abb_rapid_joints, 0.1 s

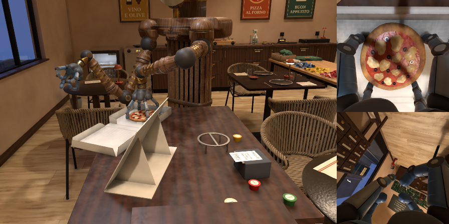R joints 8 27 8 121 20 -96 -95, 788 -318 234, 82 17 -55, -9 98 17, 15, tips 0 0 179, 34 0 132, 0 34 132, -35 0 132. L joints 28 90 -111 131 76 -74 75, 435 28 21, 0 1 -100, -87 48 1, 195, tips 0 110 177, 109 0 178, 1 -108 178, -105 1 180. Torso joints 261. Base. Camera 1593 1237 624, -72 -61 -33, -65 76 -2
T_ROB_R: MoveAbsJ [7.9,27.4,8.2,121.5,20.1,-95.9,-94.9], vmax, fine, tool0;
T_ROB_R: g_MoveTo 14.7;
T_ROB_R: Set_thumb [0.0,-0.3,178.8];
T_ROB_R: Set_index [34.2,0.0,131.9];
T_ROB_R: Set_middle [0.2,34.0,132.0];
T_ROB_R: Set_ring [-34.6,-0.5,132.1];
T_ROB_L: MoveAbsJ [28.2,90.5,-111.0,130.7,76.5,-74.2,75.4], vmax, fine, tool0;
T_ROB_L: g_MoveTo 195.4;
T_ROB_L: Set_thumb [0.0,109.8,176.7];
T_ROB_L: Set_index [108.8,0.4,177.8];
T_ROB_L: Set_middle [0.5,-108.4,177.9];
T_ROB_L: Set_ring [-104.7,0.6,179.6];
Set_torso [261.0];
Set_base [0.0,0.0,0.0];

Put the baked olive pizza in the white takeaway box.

T_ROB_R: g_MoveTo 14.9;
T_ROB_R: Set_thumb [0.0,-1.2,179.0];
T_ROB_R: Set_index [34.3,0.0,131.8];
T_ROB_R: Set_middle [0.2,34.0,132.1];
T_ROB_R: Set_ring [-34.3,0.2,132.7];
T_ROB_L: MoveAbsJ [28.3,90.4,-111.1,130.7,76.3,-74.1,75.3], vmax, fine, tool0;
T_ROB_L: g_MoveTo 183.2;
T_ROB_L: Set_thumb [0.0,106.2,177.9];
T_ROB_L: Set_index [99.4,-1.0,180.6];
T_ROB_L: Set_middle [3.5,-98.3,180.9];
T_ROB_L: Set_ring [-99.3,0.8,181.2];
Set_base [0.0,-0.1,0.0];
